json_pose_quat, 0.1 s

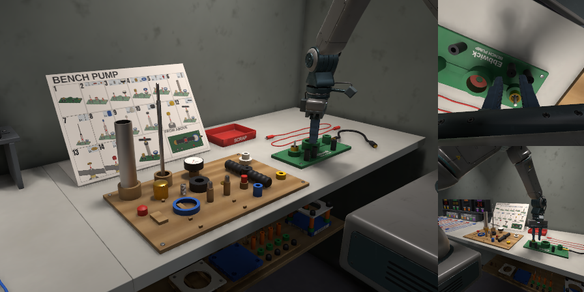R 554 -188 65, 1 0 -100, -53 85 -1, 25. Base. Camera -61 591 386, 77 -54 -34, -58 -81 0
{"arm": {"position": [0.554, -0.188, 0.065], "rotation": [0.003, -0.278, 0.961, -0.003], "gripper": 0.025}, "base": [0.000, 0.000, 0.000]}

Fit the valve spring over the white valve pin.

{"arm": {"position": [0.544, -0.134, 0.067], "rotation": [0.003, -0.340, 0.940, 0.002]}}
